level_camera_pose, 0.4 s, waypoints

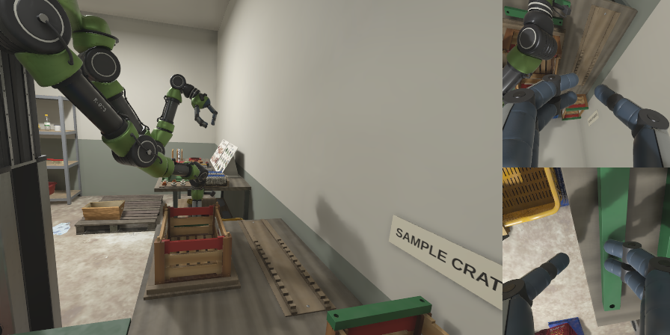R -233 461 1114, 1 100 -7, 17 -7 -98, 38, tips 0 -28 145, 12 28 147, -12 28 147. L -198 20 1176, 41 85 -34, 86 -24 45, 18, tips 0 18 145, 12 -17 146, -12 -17 146. Base. Camera 490, 1 18 98, 100 -6 0
R442615529501600493517493402038t500500500i500500500m500500500 L450505544541585466586476545018t500500500i500500500m500500500 B500500500

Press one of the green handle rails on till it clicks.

R442613521522598498516495401037i500499500 L450505544541585467586476545018
